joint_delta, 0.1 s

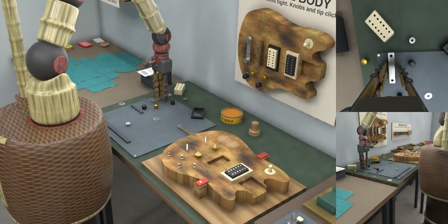R joints -29 32 35 79 2 34 18, 558 299 852, -2 1 -100, 17 -99 -1, 34. Torso joints 288. Base. Camera -166 -1270 1695, 38 79 -47, 90 -44 -2

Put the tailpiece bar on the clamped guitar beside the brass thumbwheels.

R500500500500500500500466 B500500500
